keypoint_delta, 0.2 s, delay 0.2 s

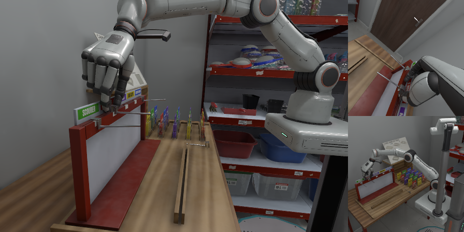R -165 98 519, -15 99 8, -17 6 -98, 18, tips 21 41 177, 21 99 178, 9 62 104, -14 57 90, -31 56 84. Base. Camera 356, 1 24 97, 100 -4 0

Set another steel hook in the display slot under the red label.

R498478498497503480499499489t500500500i500494500m500501501r500500504l501500501 B500500500
